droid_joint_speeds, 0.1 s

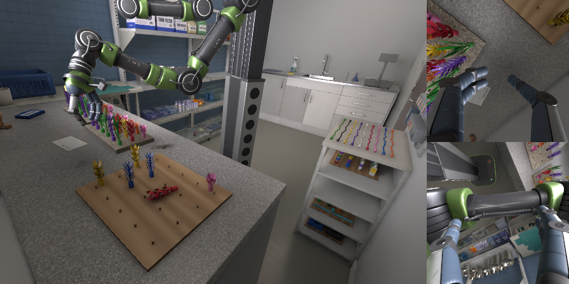R joints 0 80 129 0 111 0, 258 -222 1550, 0 0 -100, 100 0 0, 126, tips 0 -75 146, 12 74 147, -12 74 147. L joints -1 29 87 -32 -91 -131, 664 272 1069, 0 -1 -100, 56 83 -1, 33, tips 0 26 145, 12 -25 147, -12 -25 147. Torso joints 745. Base. Camera 558 1020 1324, -40 -80 -45, -91 41 6

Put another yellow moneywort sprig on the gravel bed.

[0.00, 0.00, 0.00, 0.00, 0.00, 0.00, 0.00, 0.000, 0.000, 0.000, 0.000, 0.000, 0.000, 0.000, 0.000, 0.000, 0.43, -0.02, -0.04, 0.20, 0.24, -0.31, 0.73, 0.000, 0.000, 0.000, 0.000, 0.000, 0.000, 0.000, 0.000, 0.000, 0.000, 0.000, 0.000, 0.00]
